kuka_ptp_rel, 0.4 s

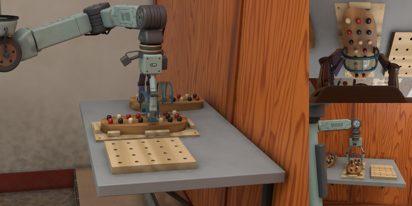R joints -32 104 81 105 75 95 102, 671 -180 87, 0 0 -100, 7 -100 0, 94. Torso joints 584. Camera 483 -1427 465, 15 95 -29, 99 -15 3

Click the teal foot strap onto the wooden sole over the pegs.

PTP_REL {A1 -0.25, A2 -0.86, A3 0.57, A4 0.27, A5 0.65, A6 -0.75, A7 0.66}
GRIP(84.6)
